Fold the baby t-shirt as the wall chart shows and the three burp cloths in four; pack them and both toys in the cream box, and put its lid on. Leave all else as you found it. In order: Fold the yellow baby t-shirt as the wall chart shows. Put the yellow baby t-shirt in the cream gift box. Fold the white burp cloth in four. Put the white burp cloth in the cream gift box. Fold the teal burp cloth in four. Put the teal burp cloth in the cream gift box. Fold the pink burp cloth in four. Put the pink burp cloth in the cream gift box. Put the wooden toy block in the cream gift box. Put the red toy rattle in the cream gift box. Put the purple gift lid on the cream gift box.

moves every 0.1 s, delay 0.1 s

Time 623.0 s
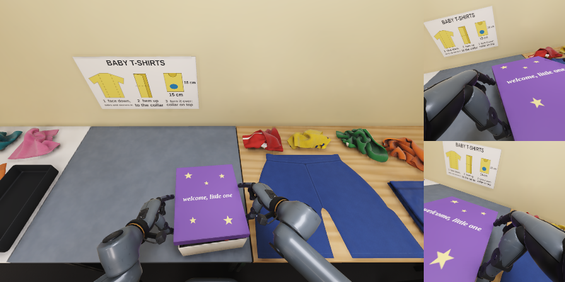C549 R528658318457590507496491599067t518491622i529605624m506544575r487541567e597608214 L462660307540590517523508403066t518508622i529395624m506457575r487460567e393598208 E500549

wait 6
Rt506500501
hold
hold
Rt505500500
hold
hold
hold
hold
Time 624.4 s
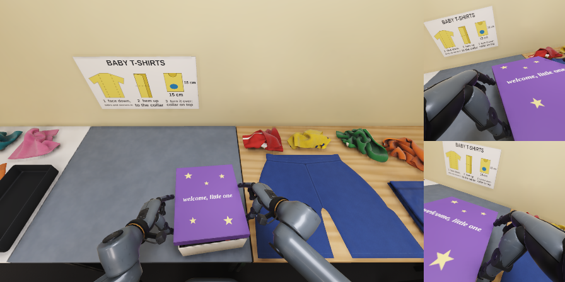C549 R528658318457590507496491599067t517491622i529605624m506544575r487541567e597609214 L462660307540590517523508403066t517508622i529395624m506457575r487460567e393598208 E500549

Lt504500500
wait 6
Lt505501501
hold
Rt506500500
hold
hold
hold
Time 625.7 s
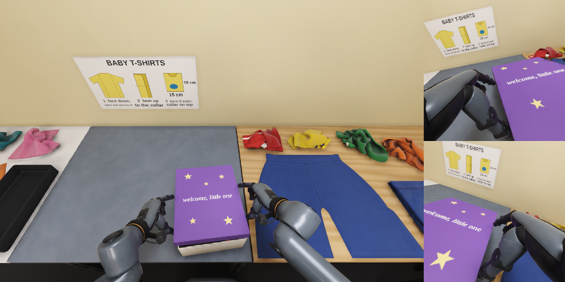C549 R528658318457590507496491599067t517491622i529605624m506544575r487541567e597609214 L462660307540590517523508403067t517509622i529395624m506457575r487460567e393598208 E500549

hold
hold
Lt506499500
hold
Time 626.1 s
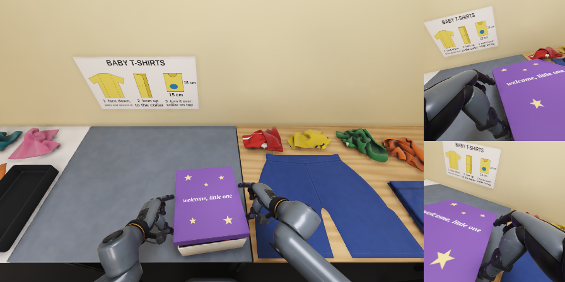C549 R528658318457590507496491599067t517491622i529605624m506544575r487541567e597609214 L462660307540590517523508403067t517509622i529395624m506457575r487460567e393598208 E500549

hold
hold
hold
hold
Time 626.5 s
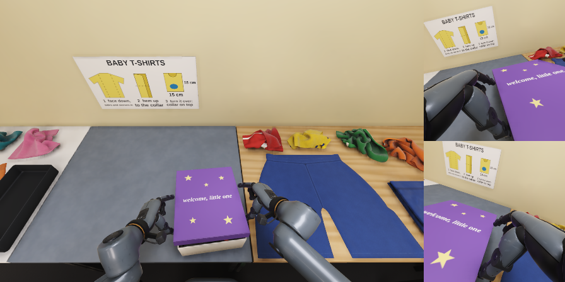C549 R528658318457590507496491599067t517491622i529605624m506544575r487541567e597609214 L462660307540590517523508403066t517508622i529395624m506457575r487460567e393598208 E500549

hold
hold
hold
hold
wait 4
